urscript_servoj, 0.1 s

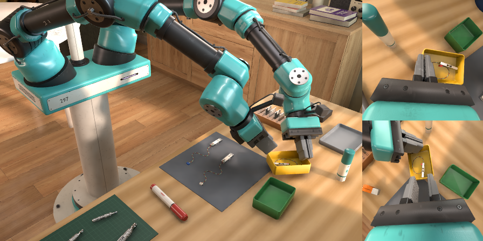R joints -18 69 61 13 19 128, 845 74 848, 48 51 -72, 78 -62 8, 24. L joints 2 72 47 37 27 105, 914 170 797, 62 -49 -61, -61 -79 1, 2. Camera 1194 -562 1367, -61 57 -54, 68 73 0
servoj([-0.3154, 1.2028, 1.0649, 0.2261, 0.3273, 2.2404]) # right
rq_move(191) # right
servoj([0.0327, 1.2512, 0.8235, 0.6443, 0.4661, 1.8340]) # left
rq_move(249) # left

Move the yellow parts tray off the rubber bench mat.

servoj([-0.3346, 1.2543, 1.0101, 0.1404, 0.2904, 2.3458]) # right
servoj([0.0082, 1.2527, 0.8356, 0.4684, 0.4448, 2.0124]) # left
rq_move(254) # left
